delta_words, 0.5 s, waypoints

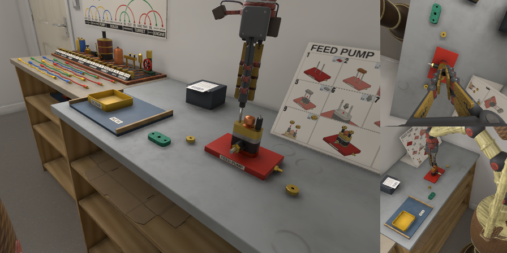R 136 167 524, 0 100 -1, 34 1 94, 10. Camera 1194, 3 45 89, 100 -6 0

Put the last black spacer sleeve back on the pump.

R down 9 tipaway 0 close 10
